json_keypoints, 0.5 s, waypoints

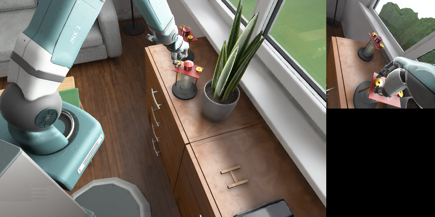R 620 -166 163, -2 0 -100, 95 -32 -2, 9, tips 10 29 124, 19 63 126, 7 43 70. Base. Camera -90 -354 810, 56 19 -80, 37 -93 3
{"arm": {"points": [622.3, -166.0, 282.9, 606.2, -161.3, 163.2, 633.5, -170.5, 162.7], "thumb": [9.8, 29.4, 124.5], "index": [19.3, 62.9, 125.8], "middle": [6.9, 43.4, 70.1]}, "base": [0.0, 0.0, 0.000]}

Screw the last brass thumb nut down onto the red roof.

{"arm": {"points": [622.0, -166.4, 283.3, 601.8, -160.4, 163.7, 637.2, -172.3, 162.9], "thumb": [14.4, 23.7, 124.7], "index": [15.2, 69.0, 126.1], "middle": [6.9, 43.4, 69.3]}, "base": [-0.2, -0.2, 0.000]}
